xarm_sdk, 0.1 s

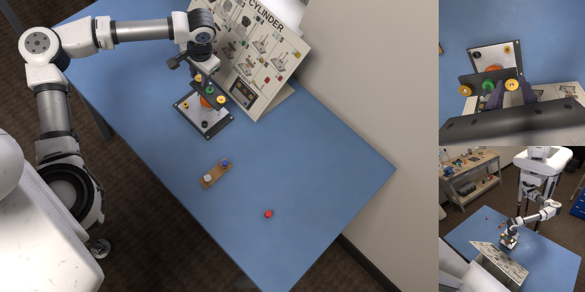R 725 132 126, 1 0 -100, -6 100 0, 32. Base. Camera 304 -289 1021, 32 23 -92, 72 -69 8
arm.set_servo_cartesian([725.2, 131.9, 125.7, -180.0, 0.4, -176.6])
arm.set_gripper_position(249)
base.move(0.0, 0.0, 0.0)

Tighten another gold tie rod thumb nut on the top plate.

arm.set_servo_cartesian([725.1, 131.5, 126.3, -179.7, 0.2, -148.6])
